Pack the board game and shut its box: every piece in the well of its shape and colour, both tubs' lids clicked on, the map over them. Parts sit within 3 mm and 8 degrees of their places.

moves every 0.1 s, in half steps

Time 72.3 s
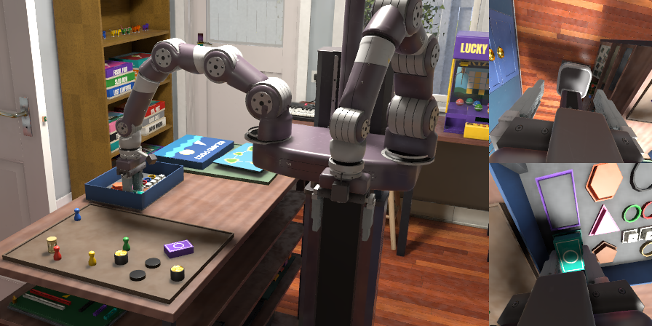C520 R412677664500600501537499593043e449562648 L553632515500600501408500539094e580523551

R503506501
R502506499500500500510
R500502500500500500509
hold
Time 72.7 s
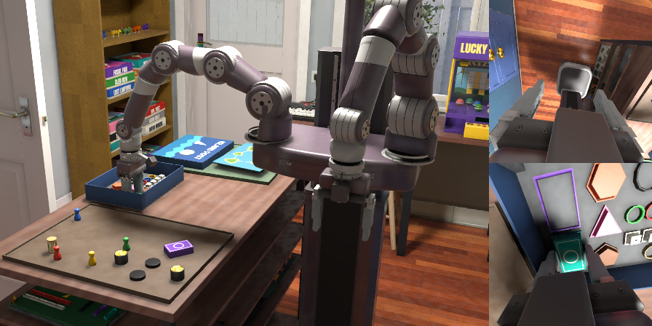C520 R412679664500600501537499593053e448564649 L553632515500600501408500539094e580523551

hold
hold
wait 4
R502474499
R504448499
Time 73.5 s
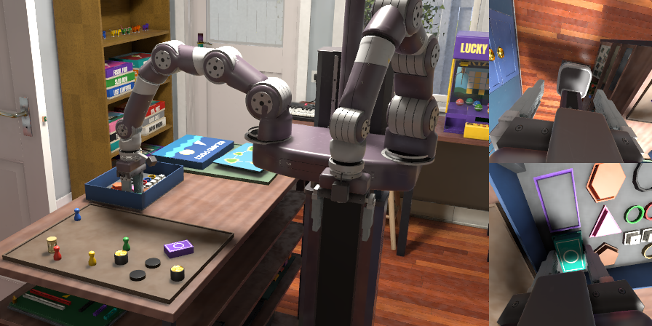C520 R412677664500600501537499593052e449563648 L553632515500600501408500539094e580523551

R507420491500498500500
R516410476500494500508
R530424447500484500500
R544452422499476498500
